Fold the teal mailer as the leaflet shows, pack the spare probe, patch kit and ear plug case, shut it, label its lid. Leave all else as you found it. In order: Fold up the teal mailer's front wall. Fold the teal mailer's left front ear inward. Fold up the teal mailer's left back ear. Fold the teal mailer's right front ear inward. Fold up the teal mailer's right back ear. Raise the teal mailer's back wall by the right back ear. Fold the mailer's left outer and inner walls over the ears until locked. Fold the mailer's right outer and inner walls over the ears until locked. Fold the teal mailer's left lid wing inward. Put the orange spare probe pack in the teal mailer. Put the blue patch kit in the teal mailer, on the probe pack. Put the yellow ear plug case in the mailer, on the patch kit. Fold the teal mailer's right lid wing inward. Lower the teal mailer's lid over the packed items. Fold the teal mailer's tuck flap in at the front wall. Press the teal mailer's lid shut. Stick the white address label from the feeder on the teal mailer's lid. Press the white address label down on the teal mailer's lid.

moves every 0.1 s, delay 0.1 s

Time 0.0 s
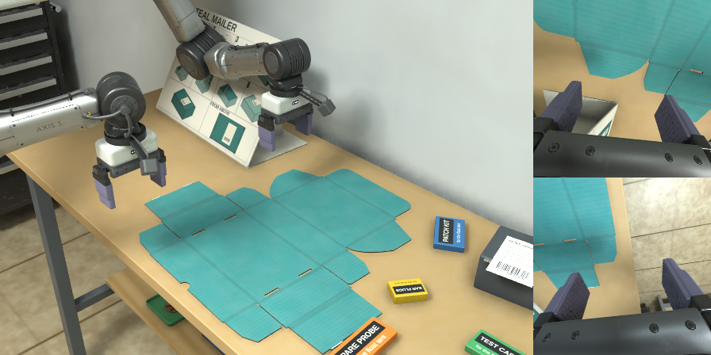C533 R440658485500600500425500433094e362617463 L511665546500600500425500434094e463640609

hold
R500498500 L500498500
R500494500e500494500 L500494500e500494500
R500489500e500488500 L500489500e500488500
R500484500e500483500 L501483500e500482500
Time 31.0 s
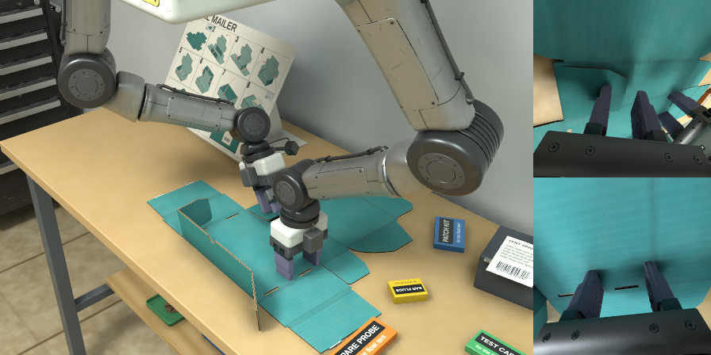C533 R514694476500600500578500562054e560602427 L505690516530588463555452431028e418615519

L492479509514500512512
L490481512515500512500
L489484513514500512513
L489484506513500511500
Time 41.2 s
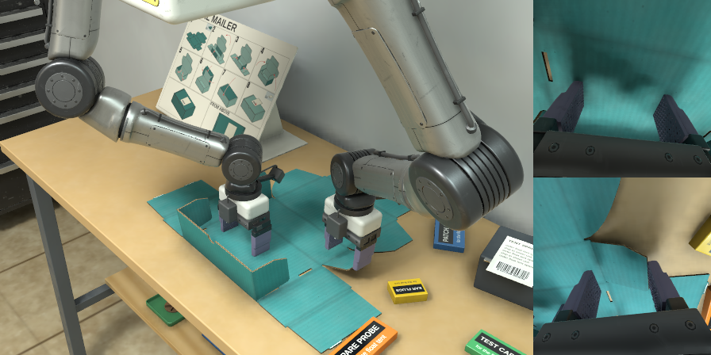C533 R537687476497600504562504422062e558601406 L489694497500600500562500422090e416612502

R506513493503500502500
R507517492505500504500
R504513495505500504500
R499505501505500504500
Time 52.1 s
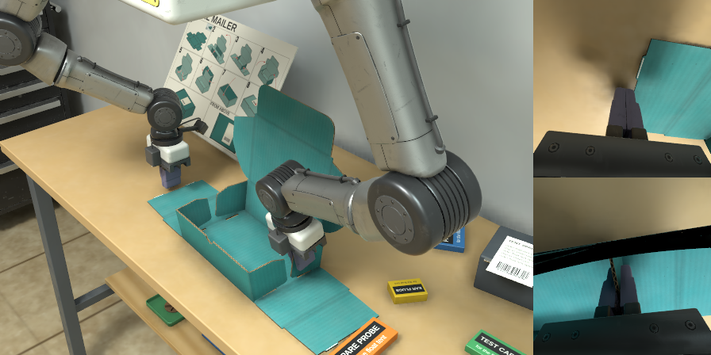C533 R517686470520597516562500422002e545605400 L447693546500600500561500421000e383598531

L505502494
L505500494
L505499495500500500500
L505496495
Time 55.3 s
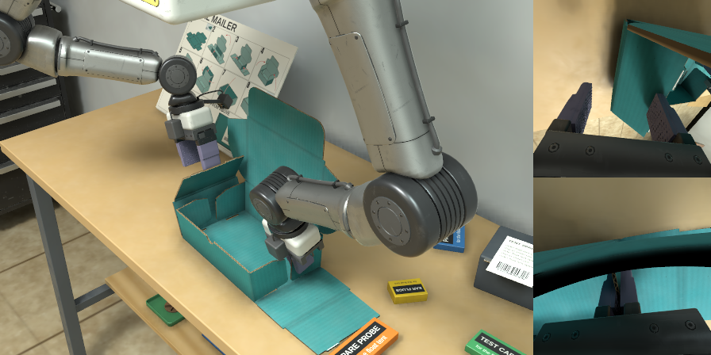C533 R516687470524595519562500422002e544606400 L469664518521594472557465426072e381597527

L512519484501500501509
L512520484
L511519487501500501494
L506518492502500502500
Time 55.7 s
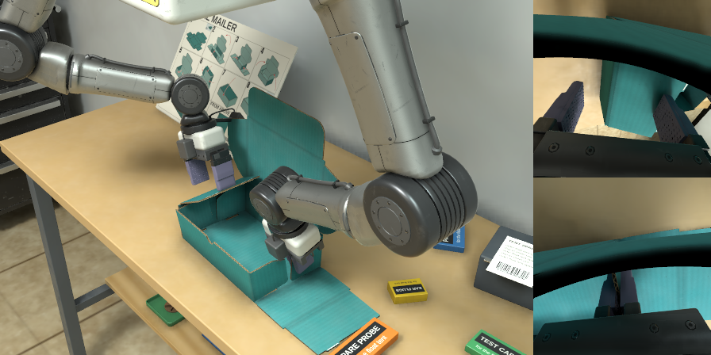C533 R516687470524595519562500422002e544606400 L475672510521594473557466426090e387602520

L504516495504500503479
L503515496508500506500
L502514498511500508479
L500513499512500510500
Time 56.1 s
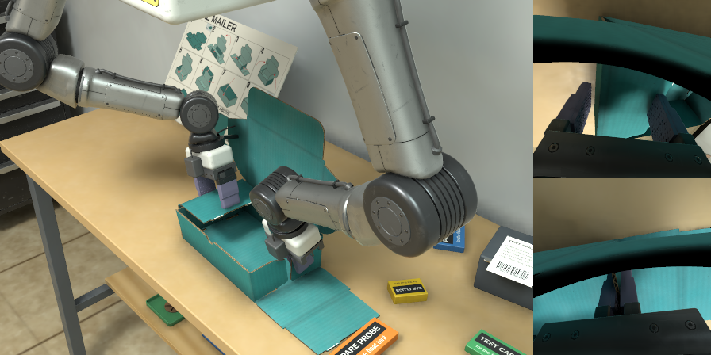C533 R516687470524595519562500422002e544606400 L477679507516596479559474424069e393605515

L498512502512500510486
L497512503513500510500
L496511504512500510490
L495509506511500509500
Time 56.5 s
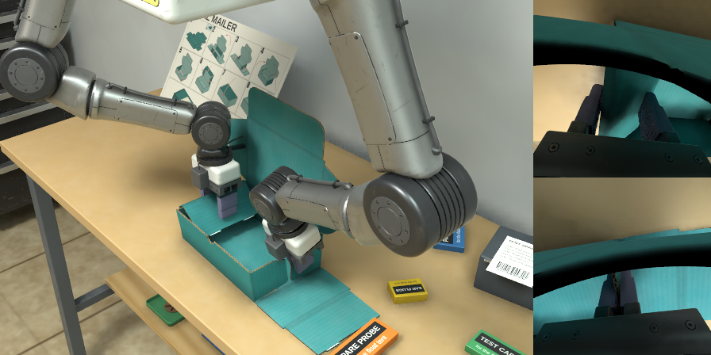C533 R516687470524595519562500422002e544606400 L477683508504600495561494421048e399608509

L495508506509500507490
L495507506506500505482
L496506505503500503490
L497505503501500501490
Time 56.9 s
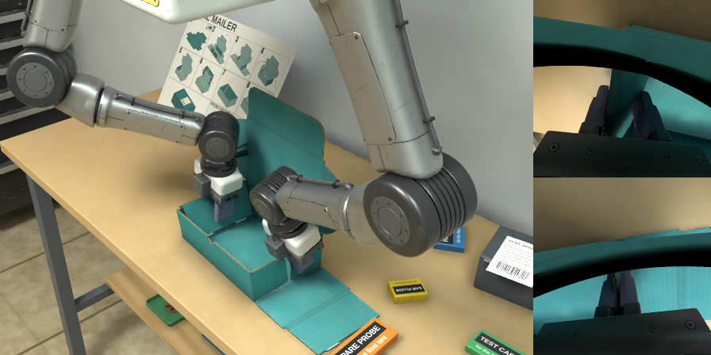C533 R516687470524595519562500422002e544606400 L475686510492599511561514422031e403609507

L497504503499500500490
L497503503497500498490
L497503503497500497490
L497501503496500497490
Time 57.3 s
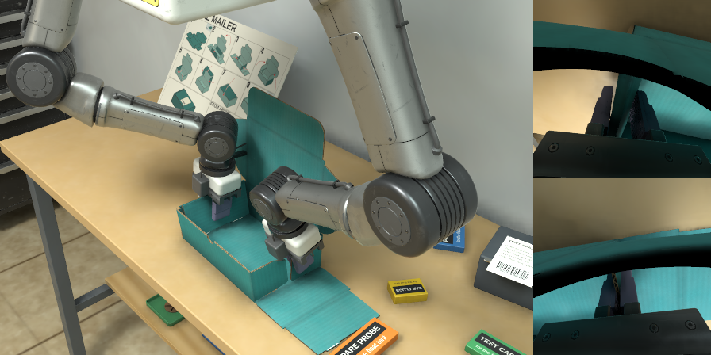C533 R516687470524595519562500422002e544606400 L474687511492599509561512421026e402609508

L498501502495500496490
L498500502495500496490
L498500501496500497491
L498500501499500499492
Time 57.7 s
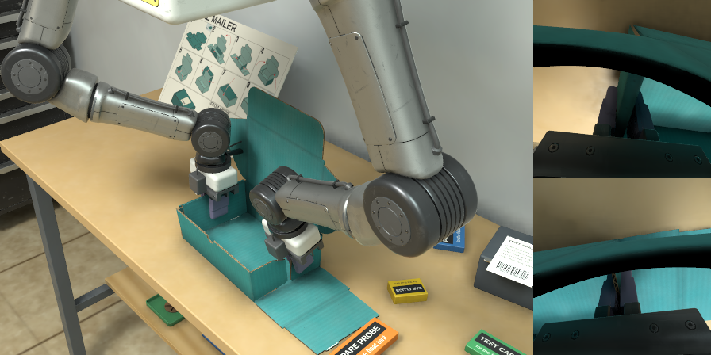C533 R516687470524595519562500422002e544606400 L474687511499600501561502421016e399608510

L499500501501500501493
L499500501501500501495
L500500500500500500495
L500500500500500500495
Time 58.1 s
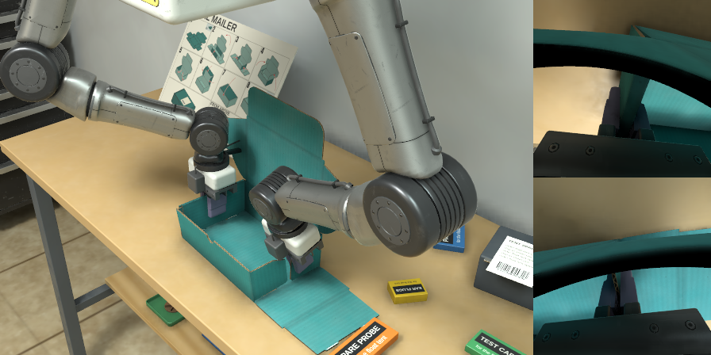C533 R516687470524595519562500422002e544606400 L473687512500600500561500421009e399608511

hold
hold
hold
hold
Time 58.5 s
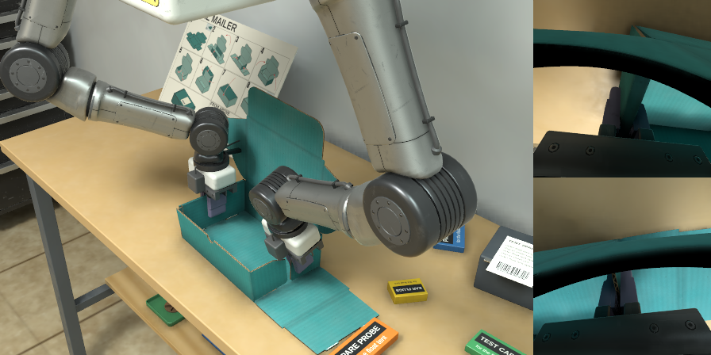C533 R516687470524595519562500422002e544606400 L473687512500600500561500421009e399608511

L501500499
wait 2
L501501499500500500509
L500502499
L500507499
L500511499
L500512499
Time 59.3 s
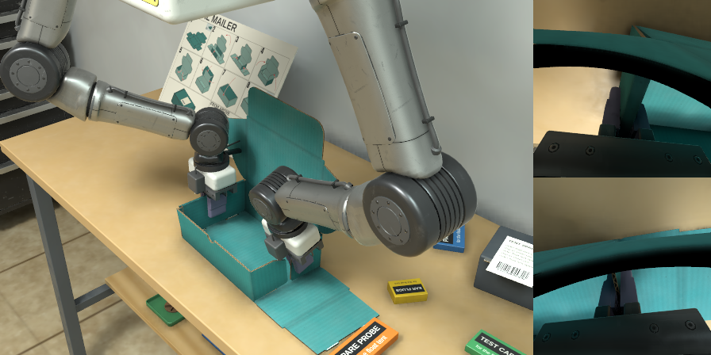C533 R516687470524595519562500422002e544606400 L474687512500600500561500421009e399608511

L500511499
L500508499
L500508499
L500508500
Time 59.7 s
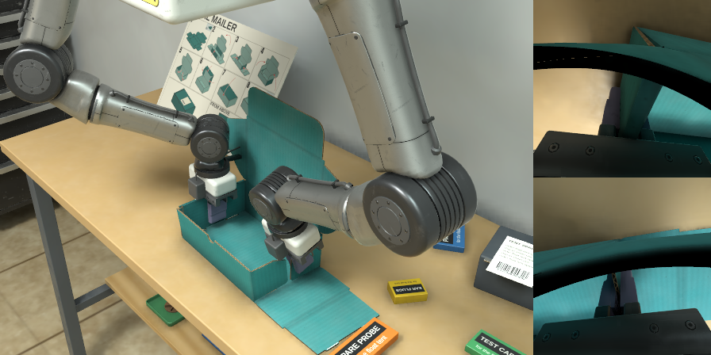C533 R516687470524595519562500422002e544606400 L473691512500600500561500421009e400609511

hold
L500507500
hold
hold
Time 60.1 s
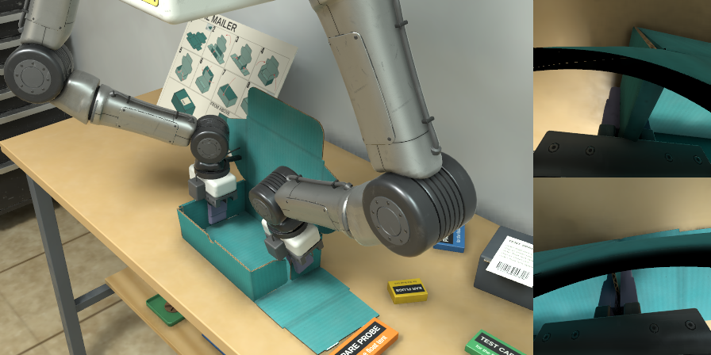C533 R516687470524595519562500422002e544606400 L474691512500600500561500421009e400609511

hold
hold
L500508500
L500509500
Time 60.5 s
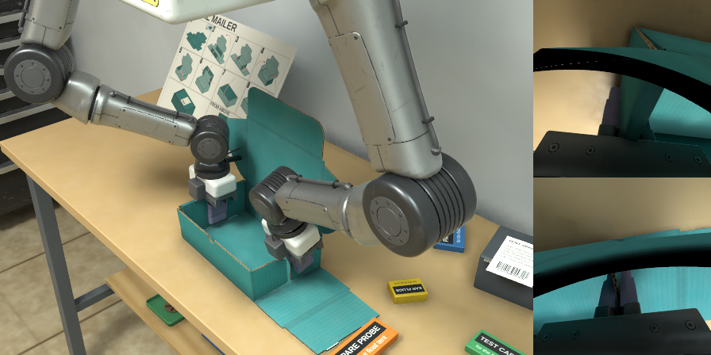C533 R516687470525595519562500422002e544606400 L474691512500600500561500421009e400609511

hold
L500509500
hold
L500510500
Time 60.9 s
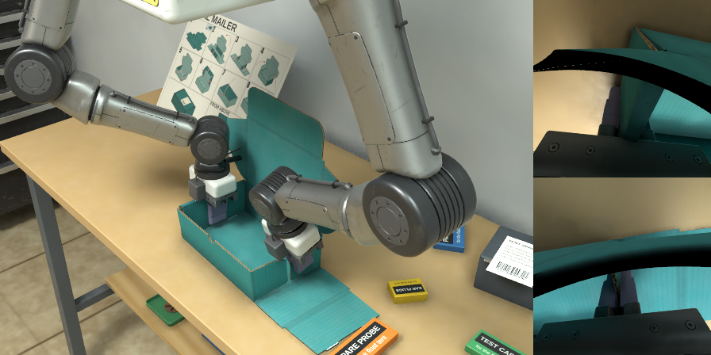C533 R516687470525595519562500422002e544606400 L474691512500600500561500421010e401609511

hold
hold
hold
hold
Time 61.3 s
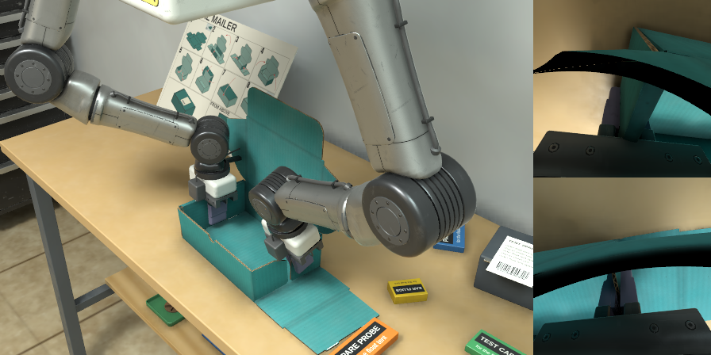C533 R516687470525595520562500422002e544606400 L474691512500600500561500421009e401609511

hold
hold
L500504500500500500490
R500501500499500500511 L500499499
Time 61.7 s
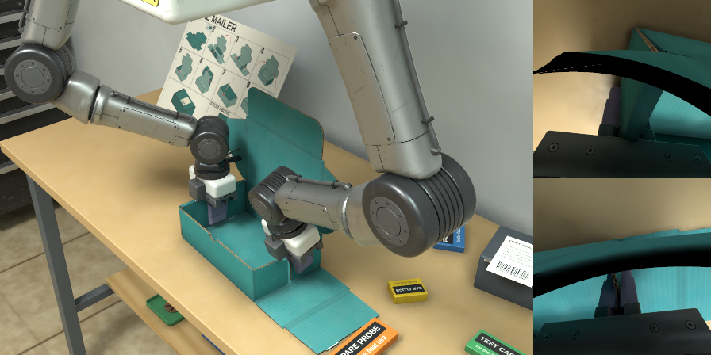C533 R516687470525595520562500422002e544606400 L474692512500600500561500421009e401609511

R500499500 L500498500
R500496500500500500521 L500499500
hold
R499495500
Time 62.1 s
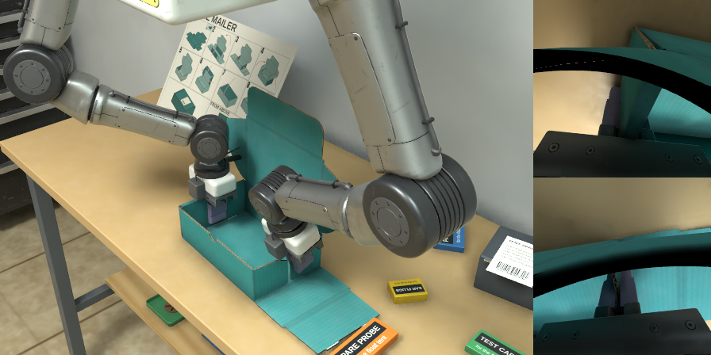C533 R516687470525595519562500422002e544606400 L473691511500600500561500421009e400609511

R496483496
R492470492499500501500
R492465486e507491485
R495468480498500502491
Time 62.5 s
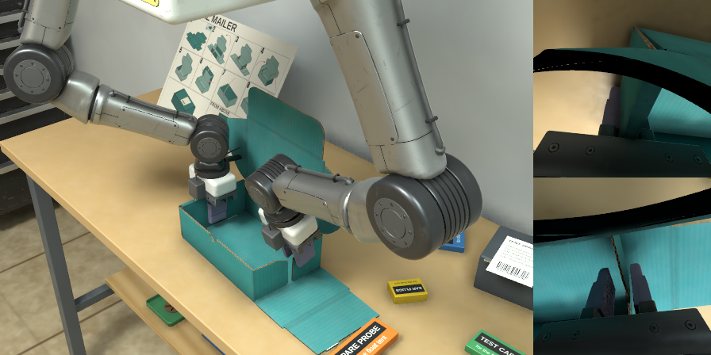C533 R514679468524595519562500422023e544604396 L474691512500600500561500421009e400609511

R503482467495500505500 L498500503
R510495456493501508485 L495500507
R514501450492501510500e522470470 L491500511
R515502449492501510485e523468473 L490500513
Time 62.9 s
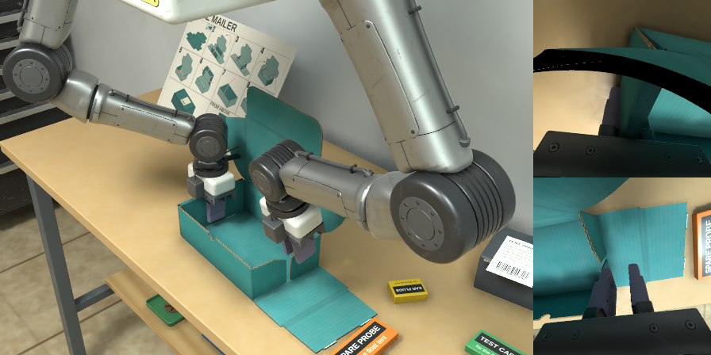C533 R514670458519597514562499422019e550596386 L473691513500600500561500421009e399608512

R515503450492501510500e521467475 L491501512
R513502454493501509500e518470478 L493501508
R509501471496500506500 L496503504501500501500
L498506502
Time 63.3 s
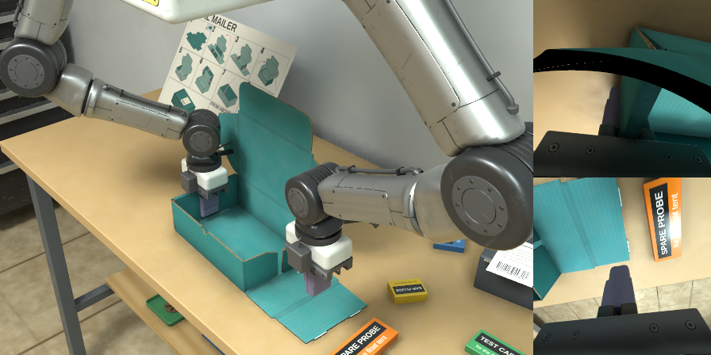C533 R521671433503600501561500421000e559583375 L469691518500600500561500421009e396607515

R500500500 L499506501501500501500
hold
hold
hold
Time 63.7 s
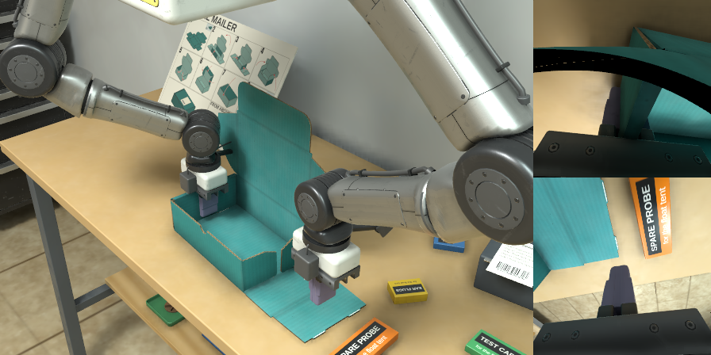C533 R521671431500600501561500421000e560581373 L469691518499600501561501421009e396607515

R509516507
R519532513
R523537516
R522535514
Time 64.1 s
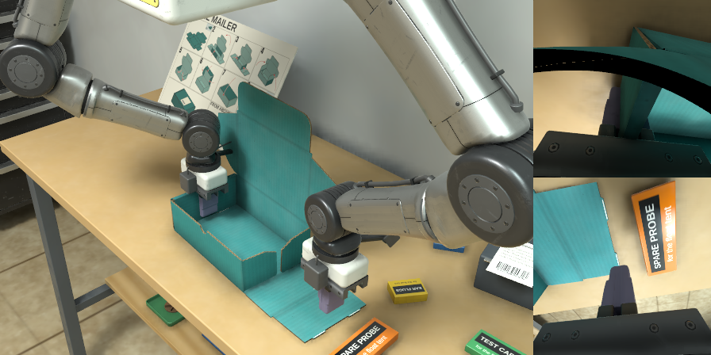C533 R527680434500600501561500421000e560584377 L469691518499600501561501421009e396607515

R513528509
R504520503
R500517499499500500500
R500515500
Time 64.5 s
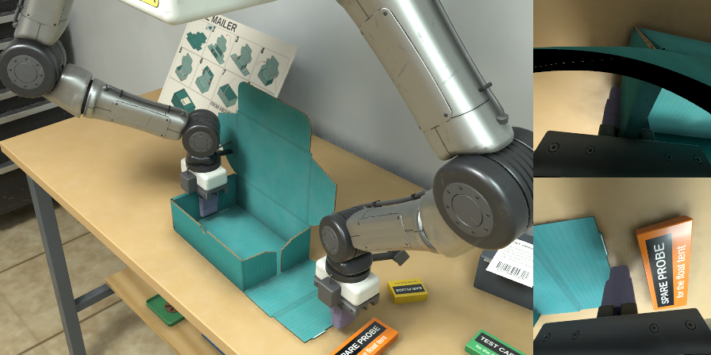C533 R531692437500600500561500421000e558590383 L469691518499600501561501421009e396607515

R497509504e498506508
R495503506
R495501506
R495500506
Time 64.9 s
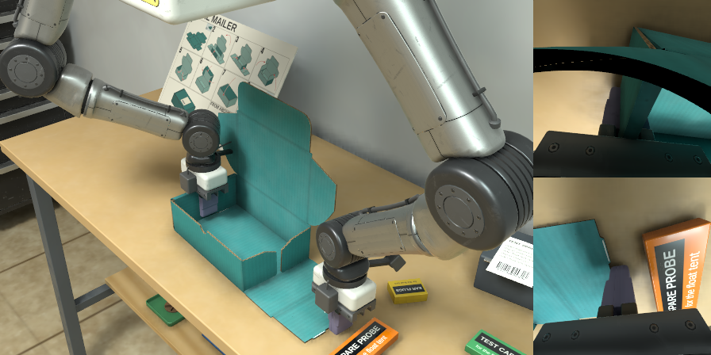C533 R530695439501600499561499421000e557592386 L469691518499600501561501421009e396607515

R496497505
R496493505
R496488506 L499506501
R495484506
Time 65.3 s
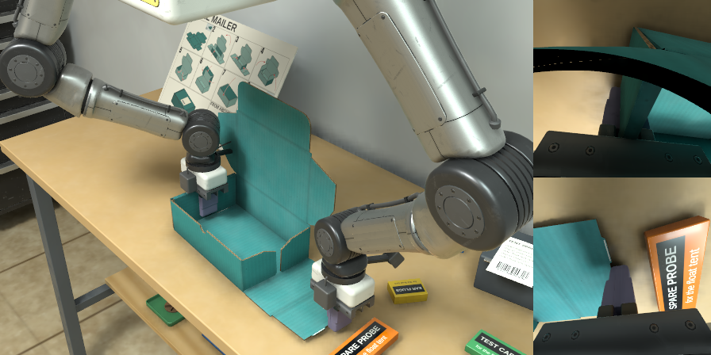C533 R530693439501600499561498421000e557592386 L469691518499600501561501421009e396607515

R493481508
R492481510
R490482512
R491485512502500501500
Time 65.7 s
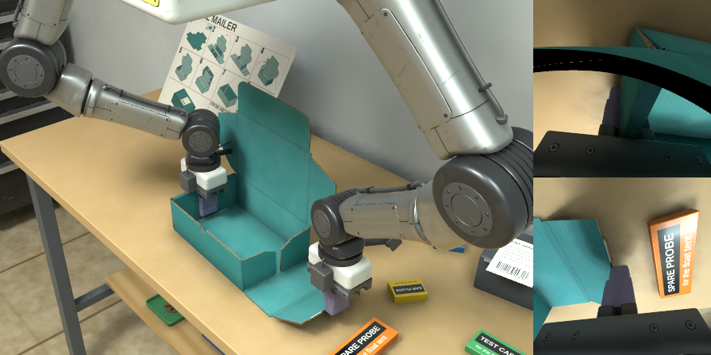C533 R528685441501600499561498421000e559590384 L469691518499600501561501421009e396607515

R499497502504500503500
R508511490506500504500
R511524486507500506500e504493494
R509529488509500507500e503497499
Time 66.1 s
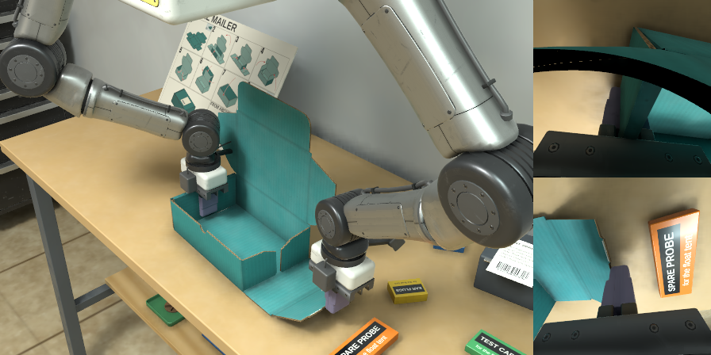C533 R529686440497600505561505421000e559588382 L469691518499600501561501421009e396607515

R503521497509500507500
R496507504509500507500
R494491509509500506500
R494479507507500506510
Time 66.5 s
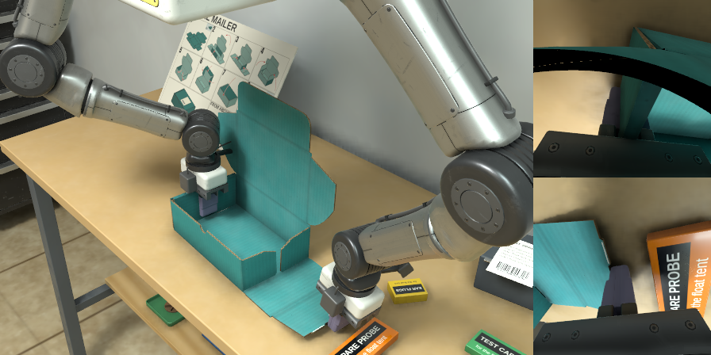C533 R530693439487597518559522423000e560588382 L469691518499600501561501421009e396607515

R491469511506500506507
R489465515506500505517
R487465516
R487468517501500501528
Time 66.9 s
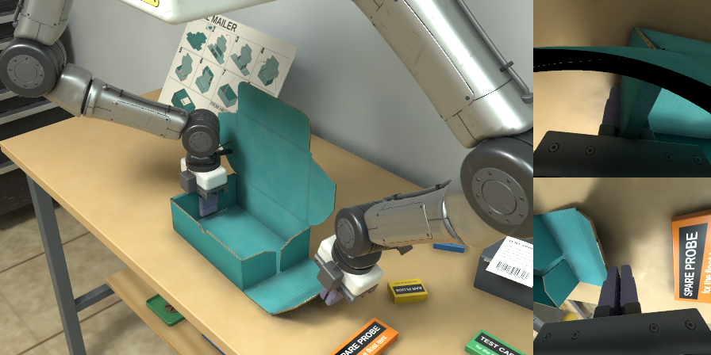C533 R526680444480594526557533425003e563582378 L469691518499600501561501421009e396607515

R484471520
R482474523501500500540e499506507
R481479525
R481485524500500500536
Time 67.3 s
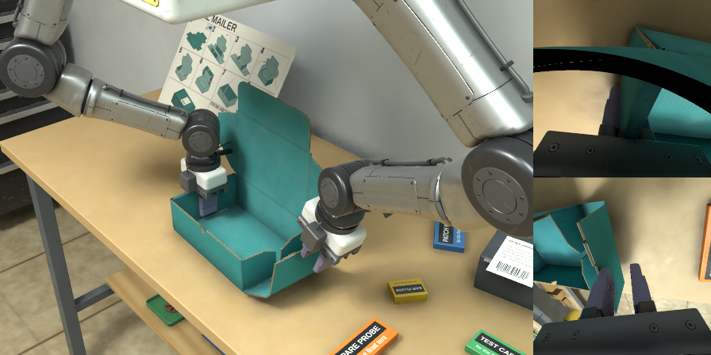C533 R520669451479594527557534426023e563582378 L469691518499600501561501421009e396607515

R481491524
R481495524500500499531
R482501523
R483506521500500500526
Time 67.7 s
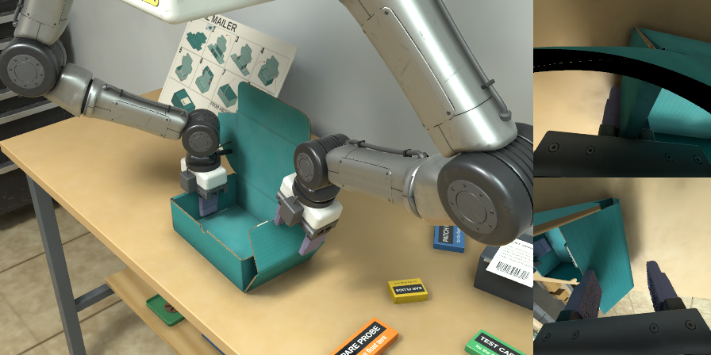C533 R511664463480594527558534426064e560589384 L469691518499600501561501421009e396607515

R485513518e490518520
R487518516499500500513
R489520515
R490519514499500499493
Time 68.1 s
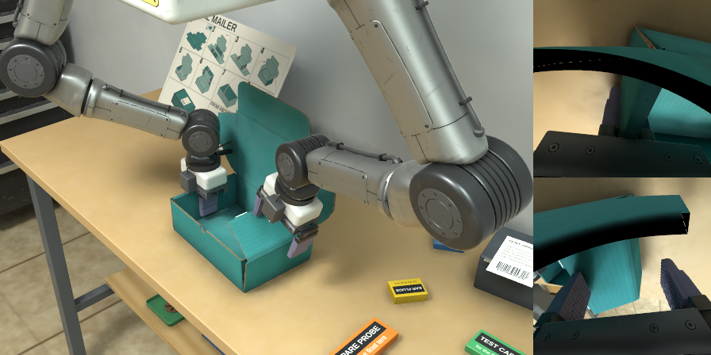C533 R505670471479594527557534426090e555597392 L469691518499600501561501421009e396607515

R493518510498500498500
R496517506497500497478
R498516504494500495500
R498514503490500492468
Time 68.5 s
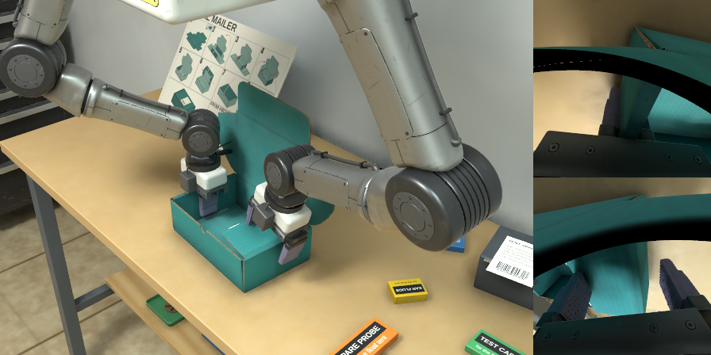C533 R502678475482595524559530425084e550603399 L469691518499600501561501421009e396607515

R499513501488501490500
R501512499487501490478e490510521
R503511497487500490500
R504510496488500490487
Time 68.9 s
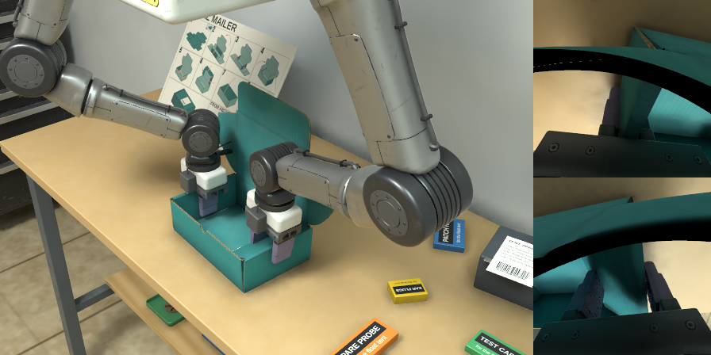C533 R502682476494599508560510421053e545607407 L469691518499600501561501421009e396607515

R505510494489500491500
R505508493491500493490
R505507493493500495482
R504506495495500496490
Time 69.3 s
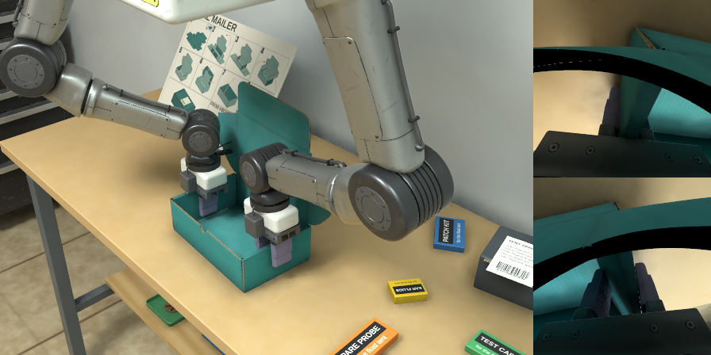C533 R503686474506599492561490421034e541610413 L469691518499600501561501421009e396607515

R503505496498500498490
R504504495500500499490
R504504495501500501490
R504504495502500502500
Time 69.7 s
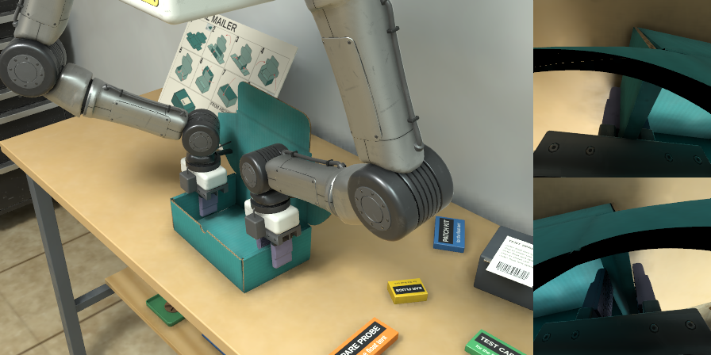C533 R504686473507599491561488421028e541610413 L469691518499600501561501421009e396607515

R504503495503500502500
R504503495503500502490
R504503495504500503490
R503503495504500503490
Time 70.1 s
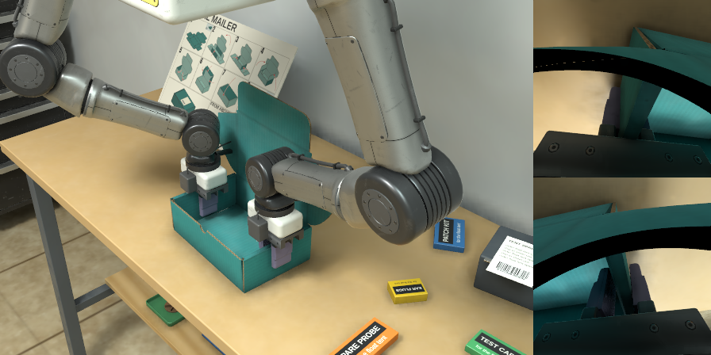C533 R504686473502600498561497421022e543609410 L469691518499600501561501421009e396607515

R504503495501500500490
R504503495498500498491
R504503495497500498491
R504503495498500498491
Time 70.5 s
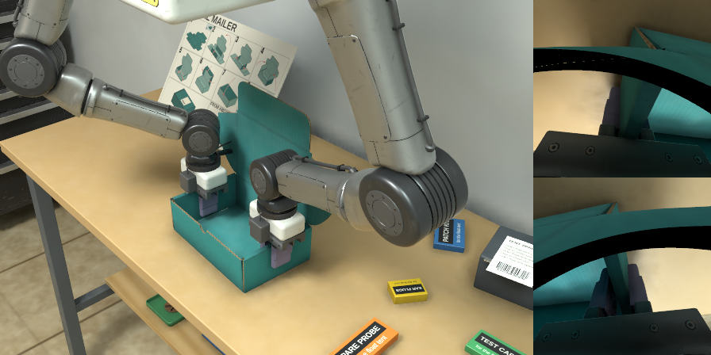C533 R504686473499600502561502421018e544608407 L469691518499600501561501421009e397607515

Re503499502
hold
hold
R503504495501500501500
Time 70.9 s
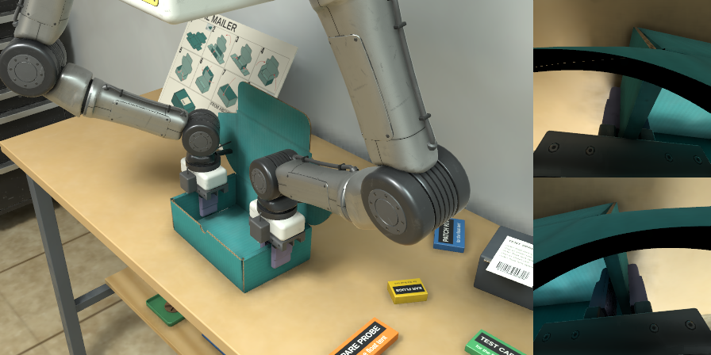C533 R504686473499600502561502421017e545608408 L469691518499600501561501421009e397607515

R503504496504500503500
R503504496504500503500
R503504496503500502492
R503504496498500499493
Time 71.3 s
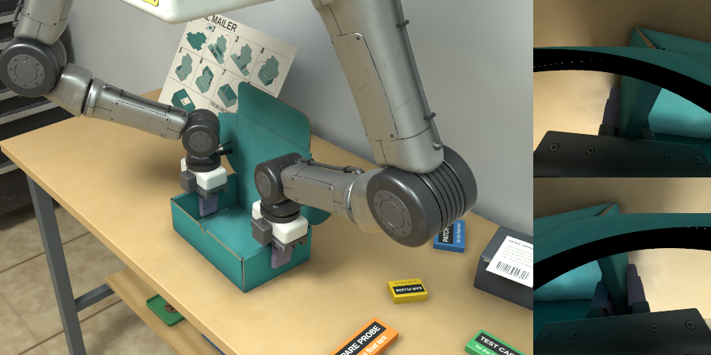C533 R504686472495600507561509421015e546607406 L469691518499600501561501421009e397607515

R503504496494500496493
R503504496494500495500
R503504496495500495500
hold
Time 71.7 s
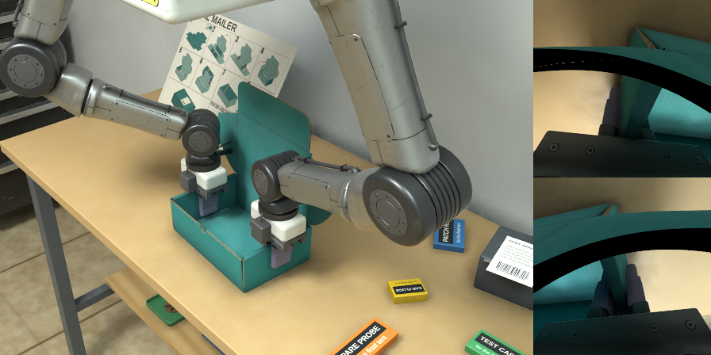C533 R504686472498600502561503421014e545607407 L469691518499600501561501421009e397607515

hold
hold
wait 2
R502504496501500501500
R502504497504500503500
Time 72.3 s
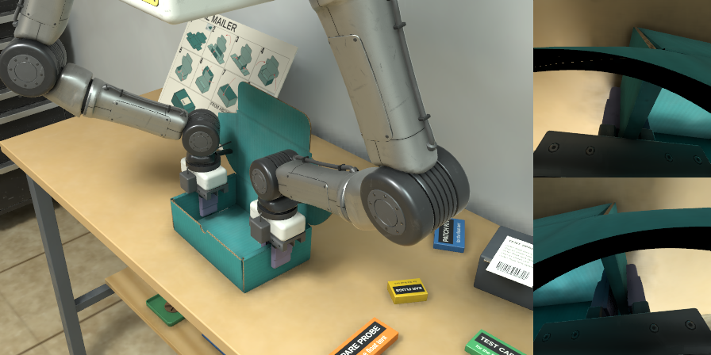C533 R504686472499600502561502421014e544608408 L469691518499600501561501421009e397607515

R502504497504500503500
R502504497503500503494
R502504497499500499494
R502504497495500496494
